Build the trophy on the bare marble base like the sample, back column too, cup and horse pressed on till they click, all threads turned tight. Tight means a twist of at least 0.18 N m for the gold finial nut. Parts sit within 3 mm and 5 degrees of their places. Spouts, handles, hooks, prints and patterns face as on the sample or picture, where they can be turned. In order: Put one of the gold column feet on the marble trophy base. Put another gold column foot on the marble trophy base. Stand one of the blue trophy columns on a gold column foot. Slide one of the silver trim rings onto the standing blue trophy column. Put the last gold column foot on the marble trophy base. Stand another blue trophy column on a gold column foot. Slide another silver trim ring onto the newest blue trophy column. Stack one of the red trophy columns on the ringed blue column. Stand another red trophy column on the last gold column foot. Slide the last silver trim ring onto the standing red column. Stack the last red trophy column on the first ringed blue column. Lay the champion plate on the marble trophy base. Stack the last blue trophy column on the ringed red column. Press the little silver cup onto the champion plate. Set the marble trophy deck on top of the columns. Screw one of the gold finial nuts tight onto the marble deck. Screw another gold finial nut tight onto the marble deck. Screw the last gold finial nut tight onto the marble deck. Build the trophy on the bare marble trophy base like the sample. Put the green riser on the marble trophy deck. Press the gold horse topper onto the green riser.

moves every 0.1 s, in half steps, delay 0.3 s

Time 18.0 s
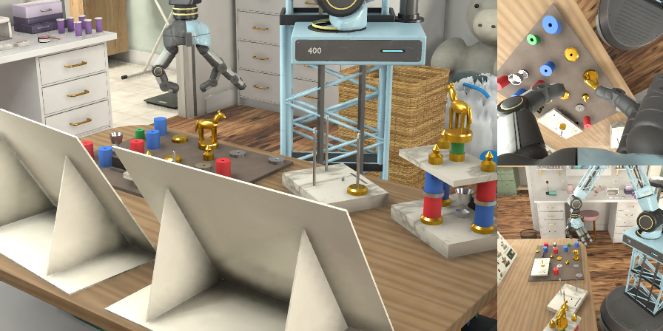C520 R464630741501600500599499517050t500463659i530625657m500536662r470624657e497473808

R497560505e464530471
R498550501501500502500e471526473
R500534500
R500518500
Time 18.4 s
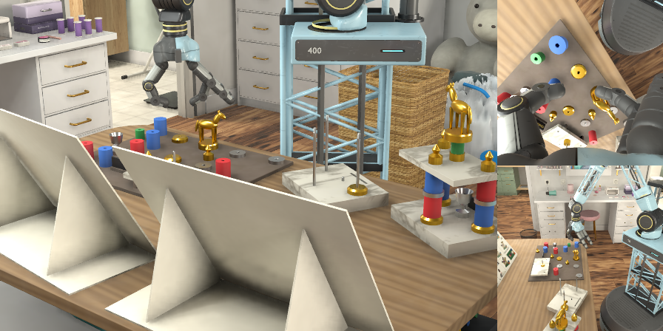C520 R456643749502600500599499517050t500463659i530625657m500536662r470624657e488479807

hold
hold
hold
hold
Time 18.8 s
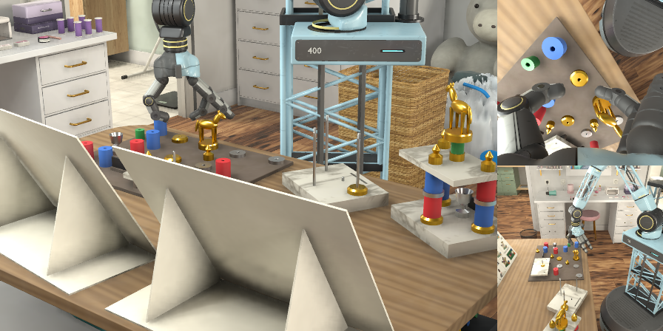C520 R456651749501600500599499517050t500463659i530625657m500536662r470624657e483483803

R500508497
R499520496498500501500
R498536494
R500546497
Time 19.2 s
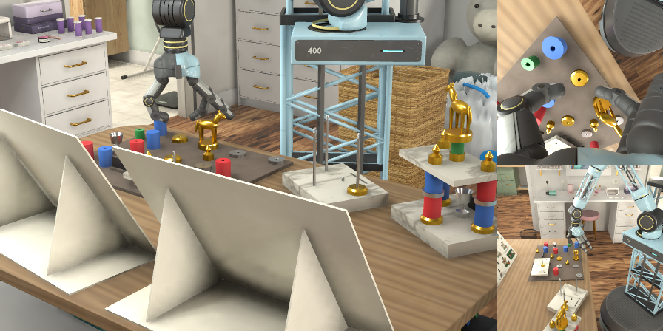C520 R456651749501600500599499517050t500463659i530625657m500536662r470624657e483483803

R500544497
R502538499t500501499m500498499
R500526500t500505499m500495499
R501518502m500495499
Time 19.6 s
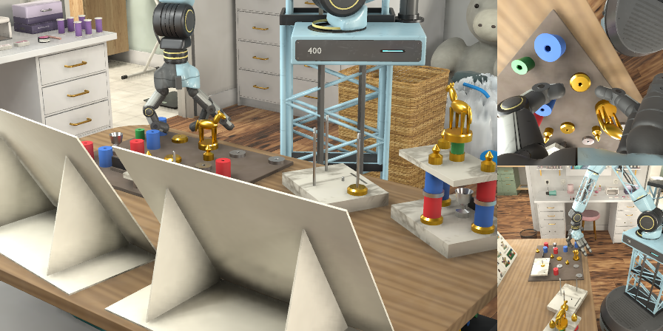C520 R456659748501600500599499517050t500463659i530625657m500536662r470624657e479487799

R500508500
Rm500495500
Rt500505500m500495500
Rt500506500m500495500
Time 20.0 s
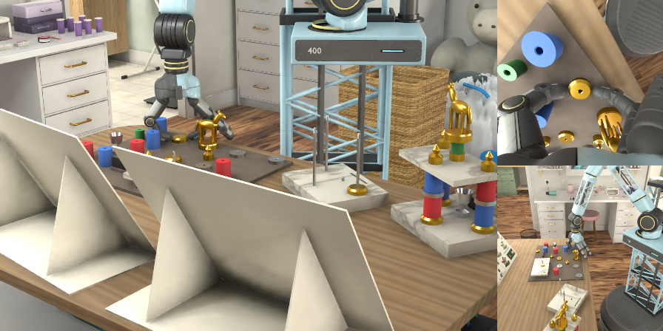C520 R456665748501600500599499517042t500466658i530625657m500531660r470624657e476490795

Rt500502499m500497499
Rt500505497i500497503m500489495r500497502
R500494500t500505497i500494505r500494505
R500482500i500493506m500490497r500494505
R500466500i500494504r500492506
R500460500t500506498i500494504r500492506
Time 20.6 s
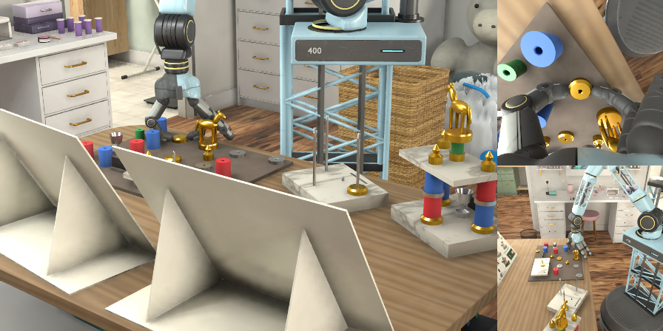C520 R456665748501600500599500517036t500469658i530624658m500529660r470623658e476491795

R500464500t500508497i500495504m500490497r500493505
R501474502i500492505m500489496r500494504
R500486500t500509496r500495503
R500494500t500510496i500496503m500488496r500495503
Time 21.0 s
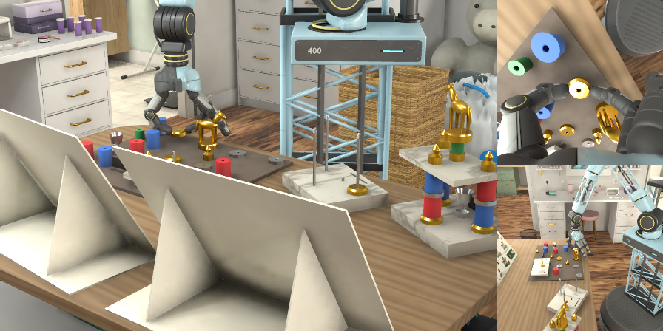C520 R456659748500600500599500517034t500469658i530615664m500527659r470614665e479487798

Ri500496503m500487495r500495503
Rt500511495i500495503m500486495r500495503
R500498500i500497501m500485494r500496502
R500488500t500512494i500498501m500484494r500496502
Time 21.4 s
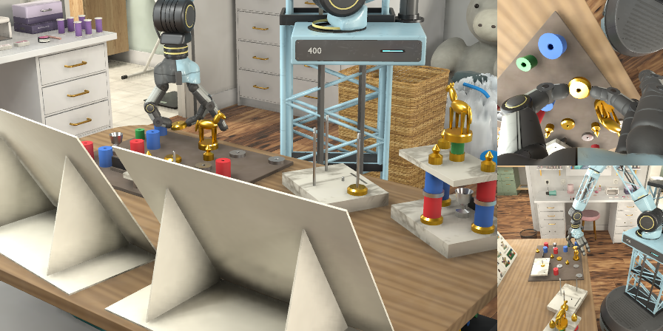C520 R456655748500600500599500517034t500470658i530608669m500527659r470608669e481485800

R500472500i500496502r500496502
R502444499i500495503m500483493r500497502
R505420496t500513493i500495502m500482492r500497502
R515412490500502500500i500496502r500497502
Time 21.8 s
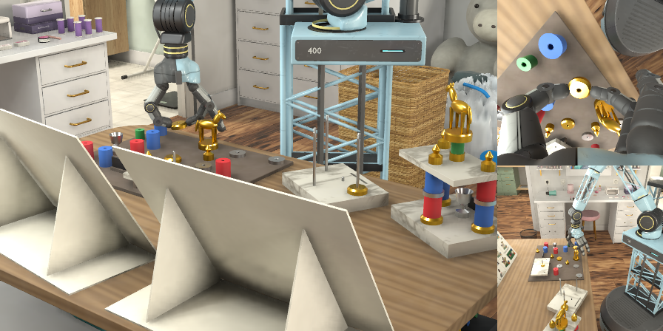C520 R456654748500600500599500517034t500470659i530604672m500527660r470602673e482485801

R528420478
R544438462500504500500t500514493i500497501m500481492r500498501
R558454451501506502500
R572470439500506503500
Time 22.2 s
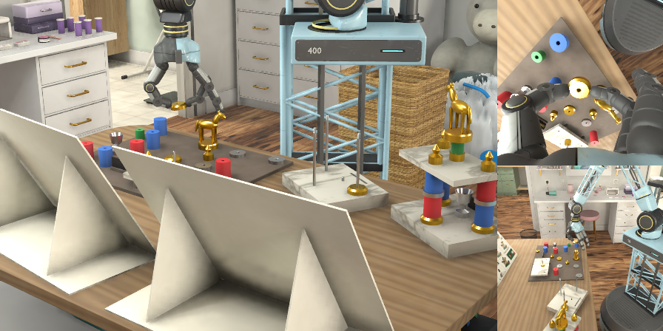C520 R457640747500600500599500516034t500470659i530598675m500527660r470599675e491477807

R582482430498506501500
R587488426498508501500
R587490426501508502500
R588490425500506503500
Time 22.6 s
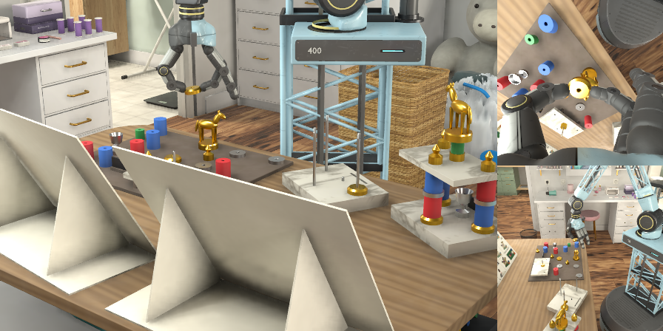C520 R468629738498600500599502513034t500470659i530595676m500527660r470597676e503470804

R587490426498506501500
R588490428498508501500
R587488426498508501500
R588490425498506501500
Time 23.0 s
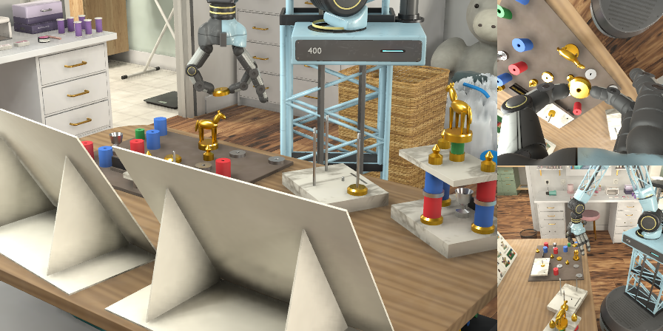C520 R486627723496600500600504507034t500470659i530595676m500527660r470597676e510468794

R587490426500506503500
R585490428501508502500e519510452
R587488426500508500500e516512451
R585490428498508501500e519512449
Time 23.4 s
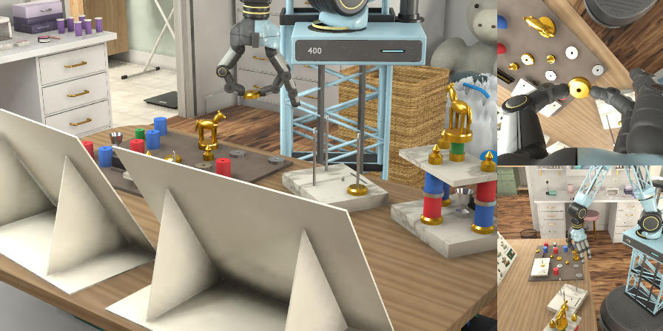C520 R503625710495600500600505502034t500470659i530595676m500527660r470597676e517468784

R587490426498506501500e525514446
R585490428498506501500e525516446
R579492433500506503500e523518448
R564498446500506503500
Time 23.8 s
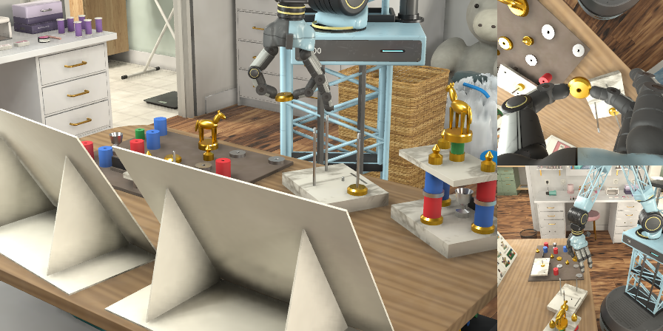C520 R523623693493600501600507496034t500470659i530595676m500527660r470597676e522470774

R549510459
R526516478499502498500t500514492i500499501m500482493r500499500
R509520492
R502514499
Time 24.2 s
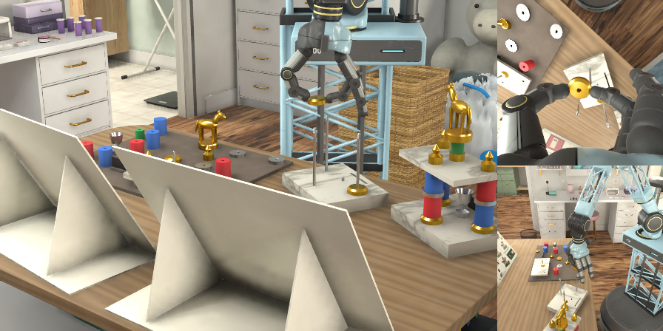C520 R540621680491600501599510491034t500470659i530595676m500527660r470597676e527474763

Rr500499500
hold
hold
hold
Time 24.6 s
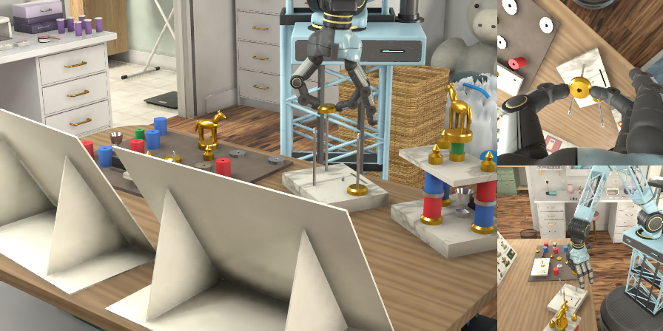C520 R543625677491600501599509491034t500470658i530595676m500527660r470596676e527476758

R498504501
R498510501500500497500
R498514501
R498516501500500497500
R500514503499500498500
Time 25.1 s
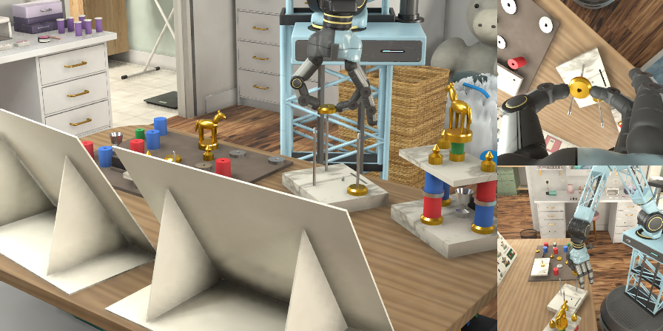C520 R543625677491600501599509491034t500470658i530594677m500527660r470595676e527476758

R498510501
R500504500
hold
hold
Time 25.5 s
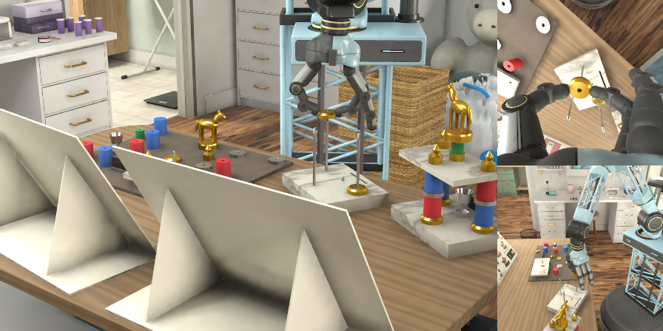C520 R543628677493600501599507491034t500470658i530594677m500527660r470595676e525478757

R500500500
R500502500
R500514500
R500526500
R498540501492500499500
R497546503482500500500
